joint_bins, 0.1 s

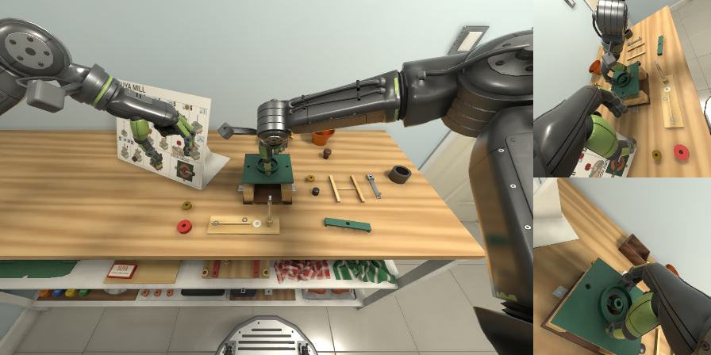R joints 116 13 -117 96 74 -63 88, 535 -1 122, 0 -3 -100, 100 2 0, 63, tips 15 7 125, 24 85 125, 6 85 126, -10 43 56, -22 42 51. L joints 102 63 -76 106 114 -76 -17, 430 211 243, 0 -1 -100, -43 90 0, 44, tips 15 -17 124, 24 -76 125, 7 -77 126, -10 -40 66, -21 -39 59. Torso joints 410. Base. Head 0 46. Camera 105 2 500, 70 0 -72, 0 -100 0

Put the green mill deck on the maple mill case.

127 128 128 128 127 128 129 129 128 128 128 128 128 128 128 128 128 128 128 128 128 128 128 128 128 128 128 128 128 128 118 128 128 128 128 128 128 128 128 128 128 128 128 128 128 128 128 128 128 128 128 128
